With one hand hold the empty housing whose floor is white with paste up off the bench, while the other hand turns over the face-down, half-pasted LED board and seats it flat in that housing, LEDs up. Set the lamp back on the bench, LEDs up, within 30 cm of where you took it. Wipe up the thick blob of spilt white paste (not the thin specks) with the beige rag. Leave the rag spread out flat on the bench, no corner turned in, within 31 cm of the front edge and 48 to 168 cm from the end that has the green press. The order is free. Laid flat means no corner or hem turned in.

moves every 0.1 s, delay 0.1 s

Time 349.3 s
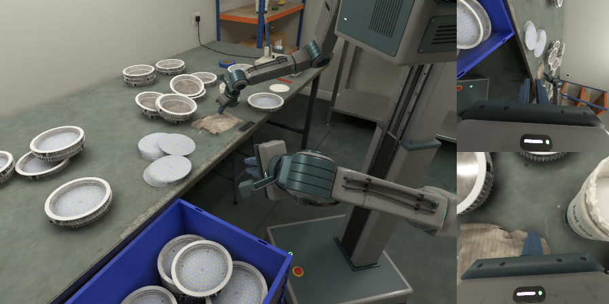C536 R487662553462587531563500578000e595591552 L511603378461551577480414547013e618602339

R511500489
R511499489
R512499490
R511498491
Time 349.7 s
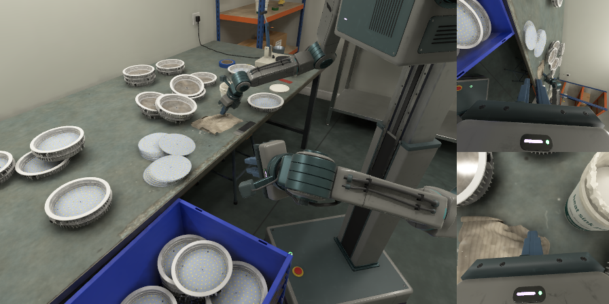C536 R490662550461587531563500578000e597592551 L511603378461551577480414547013e618602339

R509496491
R506490492500500501500
R504483490501500502500
R502475482503499504500
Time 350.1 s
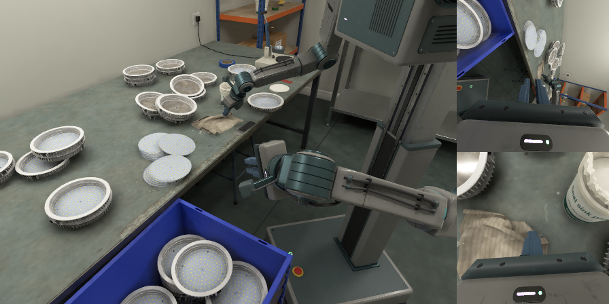C536 R493661547461587531563500578000e600592550 L511603378461551577480414547013e618602339

R501471471504498506500
R500470457506496508500
R500470448508496510500
R500471443509495511500
